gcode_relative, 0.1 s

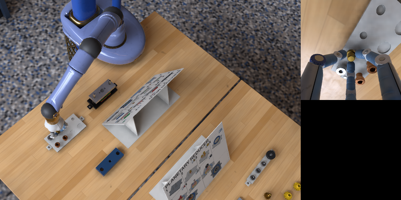R 244 -563 34, 0 0 -100, 100 1 0, 21, tips 0 -18 147, 17 10 147, -15 9 147. Base. Camera 881 -821 1734, -22 38 -90, 73 68 11

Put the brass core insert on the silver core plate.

G91 G1 X0.0 Y0.0 Z0.0 A0.0 B0.0 C0.0 S11.9
M100 (thumb) 0.0 1.9 0.0
M100 (index) -2.2 -1.0 0.1
M100 (middle) 1.9 -1.1 0.1
